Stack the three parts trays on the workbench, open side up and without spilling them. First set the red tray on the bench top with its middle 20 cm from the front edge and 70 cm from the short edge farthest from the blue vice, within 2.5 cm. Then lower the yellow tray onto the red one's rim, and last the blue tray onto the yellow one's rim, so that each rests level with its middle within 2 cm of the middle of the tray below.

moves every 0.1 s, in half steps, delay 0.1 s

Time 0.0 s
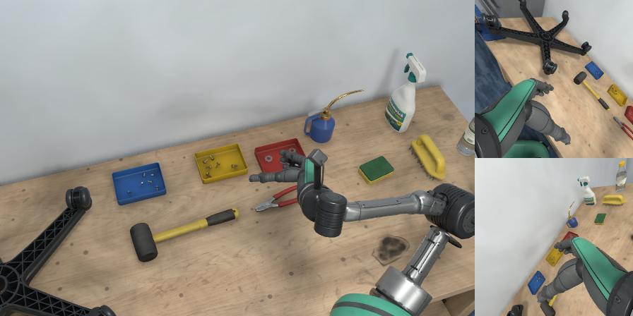C553 R522714405422542546560530574096t515488623i521606624m504606625r487607622l472604602e618719382 L470761324537560571592464482096t515512623i521394624m504394625r487393622l472396602e458774217

hold
Rt500499499i500502499
Rt500492497i500509496m500505498r500503499
Rt498485492i500516491m500513492r500510495l499505497
Rt499480487i500522485m500519487r500513491l499511492
Rt500483487i500515488m500518486r500520485l498518484
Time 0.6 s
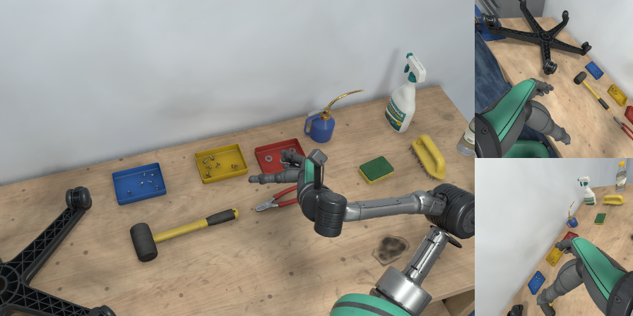C553 R522714405422542546560530574096t515481620i521611622m504611623r487610620l472605602e618719382 L470761324537560571592464482096t515512623i521394624m504394625r487393622l472396602e458774217

Rt500490491i500511489m500513490l499514487
Rt501495495r500511491
Rl499505495
Rl499503496
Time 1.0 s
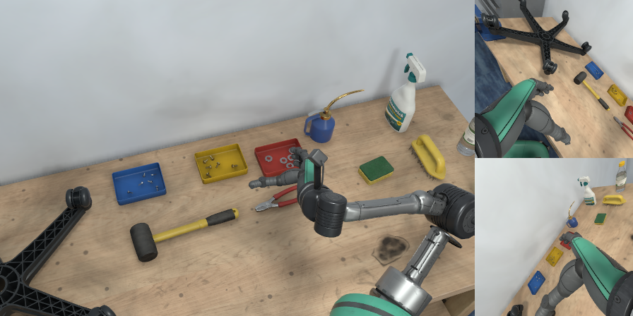C553 R522714405422542546560530574096t514464608i521629608m504630609r487629606l470622587e618719382 L470761324537560571592464482096t515512623i521394624m504394625r487393622l472396602e458774217

R498500500t500500499
R493506497495496503500
R481514492487492506500
R466524486478486508500
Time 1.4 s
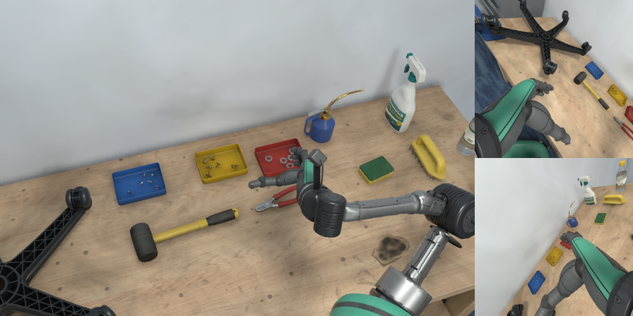C553 R521715404421542545559532574096t515464606i521630607m504631609r487631604l470624585e618720383 L470761324537560571592464482096t515512623i521394624m504394625r487393622l472396602e458774217

R453532477467482512500
R443538465456478518500
R435540455445476522500
R431536444434474526500
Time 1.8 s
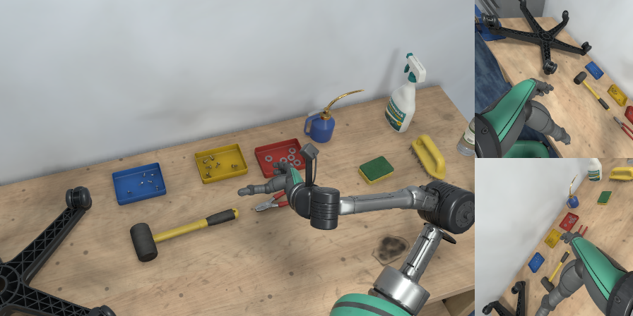C553 R512721399413542526547552571096t515464606i521630607m504631608r487631604l470624585e615722386 L470761324537560571592464482096t515512623i521394624m504394625r487393622l472396602e458774217

R429530434424474529500
R430518426411478532500
R435502425398482534500
R443478433388488536500
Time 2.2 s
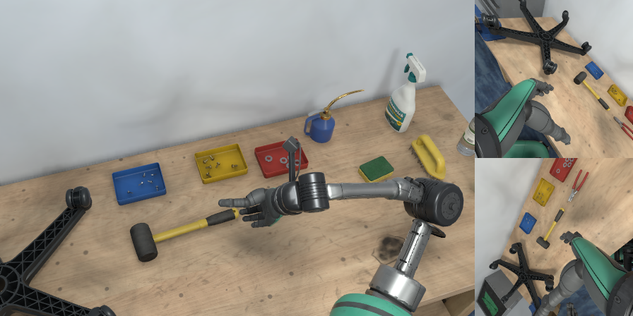C553 R497727385404528492523589538096t515464606i521630607m504631608r487631604l470624585e610726392 L470761324537560571592464482096t515512623i521394624m504394625r487393622l472396602e458774217

R450454450375494536500e481558535
R459434478366500534500e481568535
R466420518356506530500e484568530
R476414563351512525500e492570523
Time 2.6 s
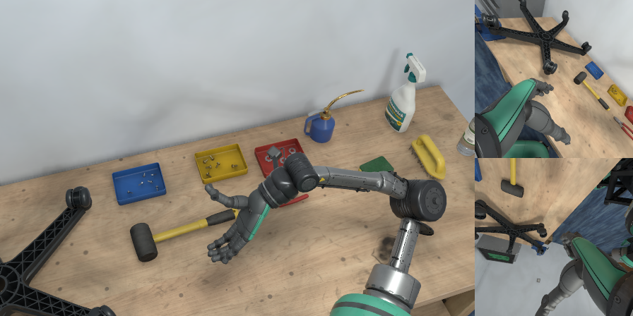C553 R486717374402491481500590456096t515464606i521630607m504631608r487631604l470624585e606736399 L470761324537560571592464482096t515512623i521394624m504394625r487393622l472396602e458774217

R486420609345518522500e497572518
R497440656342522519500
R510472695342524517500
R524512722343526514500
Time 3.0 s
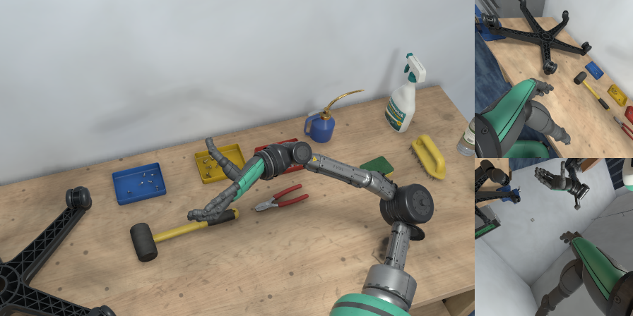C553 R482701395405473517481504402096t515464606i521630607m504631608r487631604l470624585e605750403 L470761324537560571592464482096t515512623i521394624m504394625r487393622l472396602e458774217

R540554733345528512500e521568494
R557594732350530511500e529560487
R574628717356532510500
R587654691362532511500
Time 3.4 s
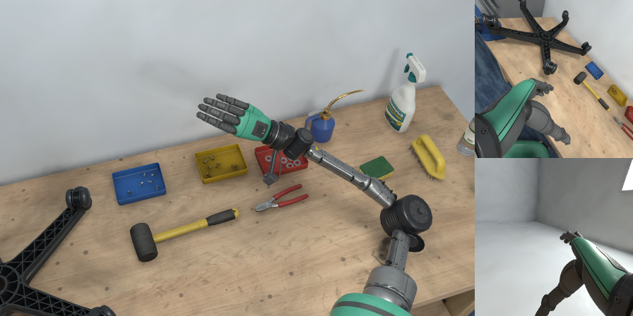C553 R489711442413506549470415456096t515464606i521630607m504631608r487631604l470624585e609762401 L470761324537560571592464482096t515512623i521394624m504394625r487393622l472396602e459773217

R596666660372532513500e535542476
R602670629382532513500e533542474
R604666597392530510500e531532475
R599652567404528511500e531526473
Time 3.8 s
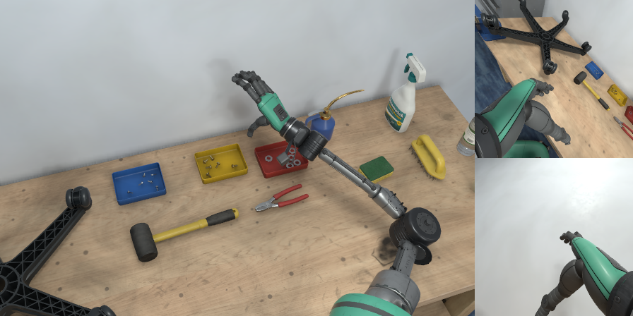C553 R508745475421544543477415547096t515464606i521630607m504631608r487631604l470624585e616771397 L470761324537560571592464482096t515512623i521394624m504394625r487393622l472396602e458774217

R593636546417526509500e527520476
R580612527429524509500e524514478
R568592515442520507500e522506482
R554570506456514506500e517504485
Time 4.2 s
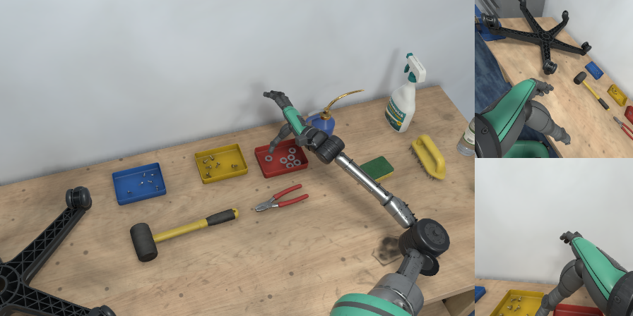C553 R527774485423560524495457590096t515464606i521630607m504631608r487631604l470624585e622775392 L470761324537560571592464482096t515512623i521394624m504394625r487393622l472396602e458774217

R538548501469510504500e512500490
R522528500481506503500
R510512500
hold
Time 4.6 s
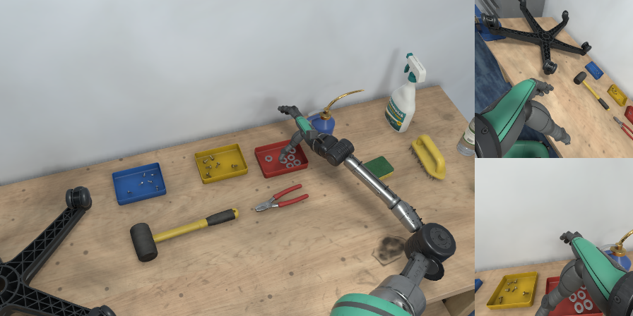C553 R535786485423561515504481598096t515464606i521630607m504631608r487631604l470624585e625775389 L470761324537560571592464482096t515512623i521394624m504394625r487393622l472396602e458774217

hold
hold
hold
R505516505498492489500t500504504i500495504m500495504r500495504l502495505
R510532512495484481500t500510509i500494505m500494505r500490509l502495506
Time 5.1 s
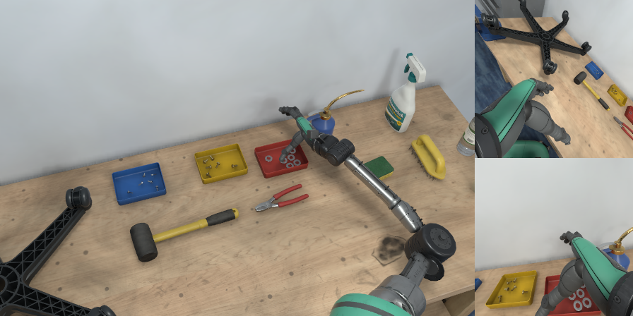C553 R536786486423562515504481598096t515464606i521630607m504631609r487631604l470623585e625776389 L470761324537560571592464482096t515512623i521394624m504394625r487393622l472396602e458774217

R511542516494480477500m500494505r500493506l502495506
R507542516494478477500t500502502i500495504m500494504r500495504
R506542511494478477500t501500500i500495504m500495504r500497502
R504542509496478477500t500500499
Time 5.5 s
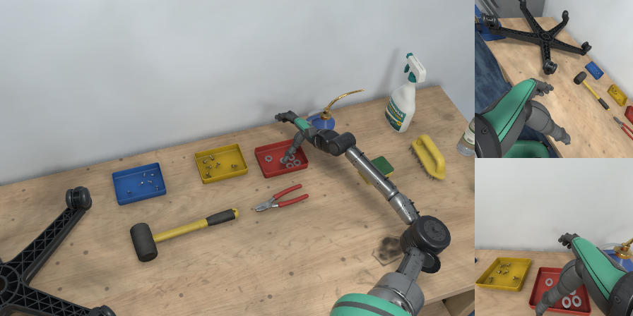C553 R538795488433574501486486598096t515472613i521623613m504623615r487623611l472616593e621772393 L470761324537560571592464482096t515512623i521394624m504394625r487393622l472396602e458774217

R501544506496478477500t500502501
R499546504496480479500t499500500m500499500
R500552502497488485500t500504502i500497501m500498500
R500558502t500501501i501500500m500500499
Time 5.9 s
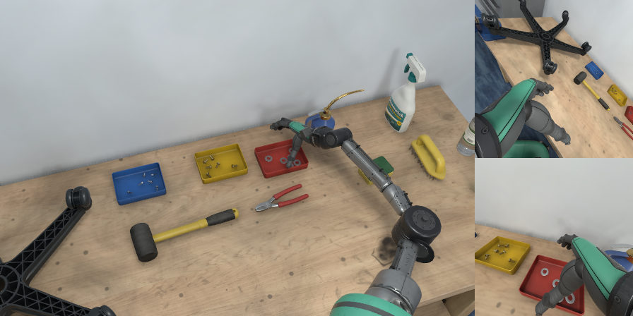C553 R539805489445583489470493595096t515472614i521620615m504620617r487621613l472616593e616768397 L470761324537560571592464482096t515512623i521394624m504394625r487393622l472396602e458774217

R500560502t500502501i500498501m500499500
R500554500t500499500i500502500m500501500
R500532500
R500512500i500501499m500501500
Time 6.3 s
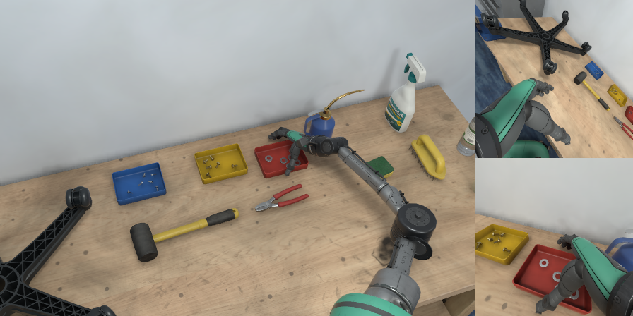C553 R539817489447584489470493595096t515474615i521619616m504620617r487621613l472616593e614768399 L470761324537560571592464482096t515512623i521394624m504394625r487393622l472396602e458774217

hold
hold
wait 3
Rt503501502m500497503r499496503
Rt503509506m500493503r499492504
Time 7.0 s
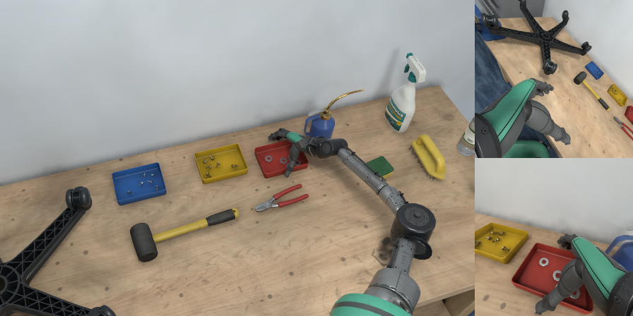C553 R539817489446584489470493595096t515474615i521619615m504620617r487621613l472616593e614768399 L470761324537560571592464482096t515512623i521394624m504394625r487393622l472396602e458774217

Rt504510505m500492502r499492503
Rt499510504m500491502r500492503
Rt498508503m500493502r500491503
Rt501505502m500494502r500491502
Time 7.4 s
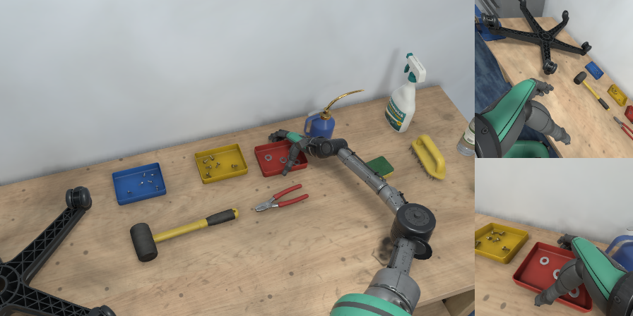C553 R539817489447584489470493595096t518483620i521619615m504611620r487611617l472616593e614768399 L470761324537560571592464482096t515512623i521394624m504394625r487393622l472396602e458774217

Rt504503501m500494502r500491502l499500500
Rt507502500r500491502
Rt502502501m499495502r500491502l500501499
Rt493504501m500497501r500491501
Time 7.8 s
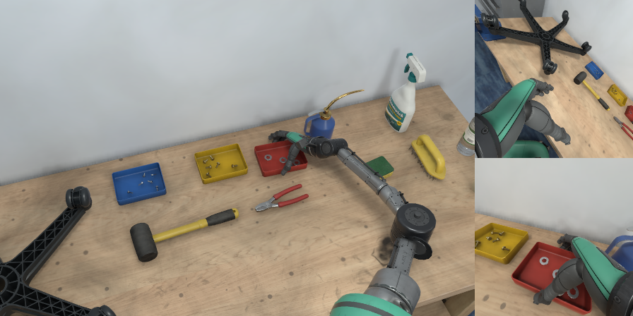C553 R539817489446584489470493595096t523484621i521619615m504606622r487603619l472615594e614768399 L470761324537560571592464482096t515512623i521394624m504394625r487393622l472396602e458774217

hold
hold
R500498500t498506502m500498501
R500494500t500506502m500497501
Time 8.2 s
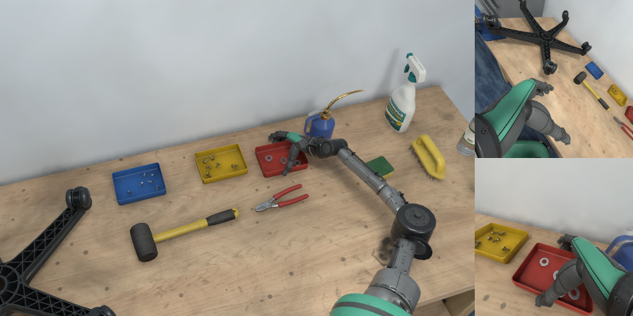C553 R539817489446584489470493595096t517482620i521619615m504605622r487602619l472616593e614768399 L470761324537560571592464482096t515512623i521394624m504394625r487393622l472396602e458774217

R500488498t501507502
R500478498t501507502m499497501
R500466500
R501452496
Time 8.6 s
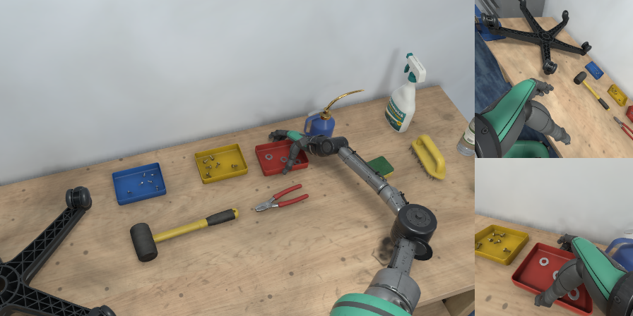C553 R539814489447584489470493595096t519482620i521619615m503604623r486602619l472616593e614768398 L470761324537560571592464482096t515512623i521394624m504394625r487393622l472396602e458774217

R505440483e518502491
R511434463500498500500
R522444435500494500500
R531458412500492500500
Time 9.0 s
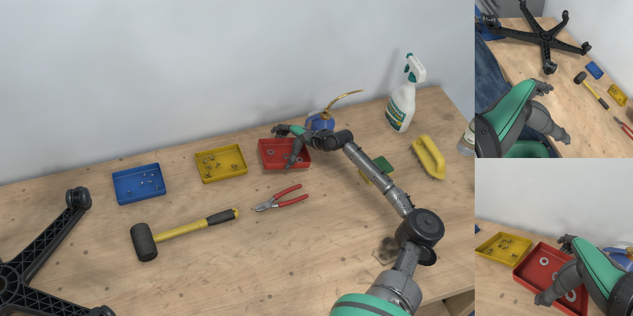C553 R540803484447584489469493595096t520483620i521620615m502604624r486601619l472616593e618769396 L470761324537560571592464482096t515512623i521394624m504394625r487393622l472396602e458774217

R535478397500490500500
R534490392500488500500e558544429
R534498392500486502500e554534427
R534500392500486502500e549534422
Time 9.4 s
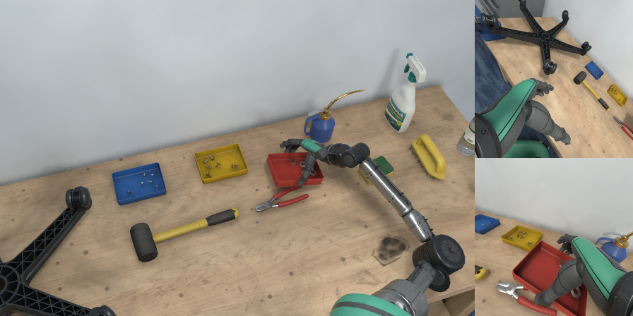C553 R547798463448584487464492593096t520483620i521620615m502604624r486601619l472616593e630779384 L470761324537560571592464482096t515512623i521394624m504394625r487393622l472396602e458774217

R535502390498486500500
R533502390498486500500
R533502390498486500500
R533502390500486500500
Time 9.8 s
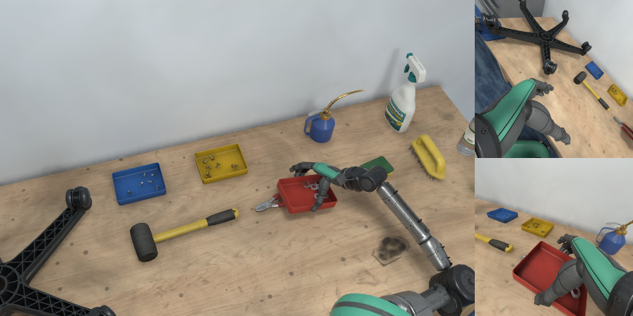C553 R554798441449584483456492589096t520483620i521620615m502604624r486601619l472616593e639786367 L470761324537560571592464482096t515512623i521394624m504394625r487393622l472396602e458774217

R533502390500486502500e509544408
R533504390498486502500e501546405
R532514392498486502500
R531526400498486500500
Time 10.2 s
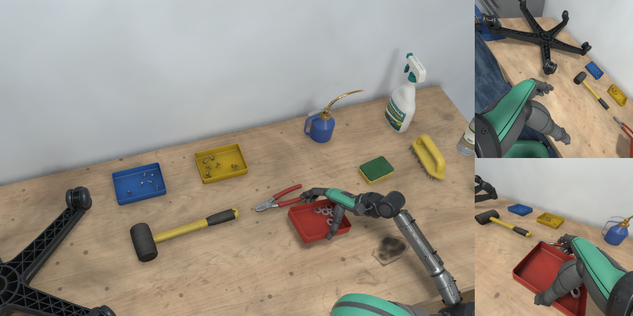C553 R561799419450584479449491586096t520483620i521620615m502604624r486601619l472616593e642794348 L470761324537560571592464482096t515512623i521394624m504394625r487393622l472396602e458774217

R522544423
R514556448498494502500
R505556472498496502500
R502544490
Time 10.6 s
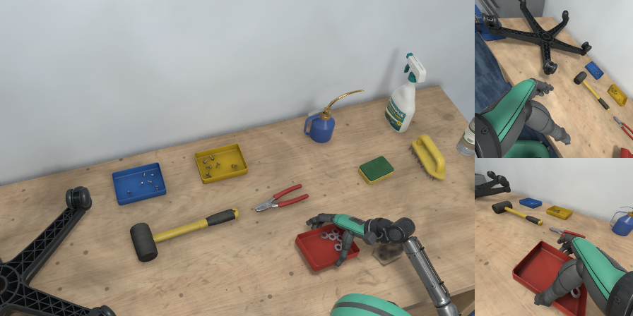C553 R566808405450584476445491583096t520483620i521620615m502604624r486601619l472616593e640799328 L470761324537560571592464482096t515512623i521394624m504394625r487393622l472396602e458774217

R500526500
hold
hold
hold
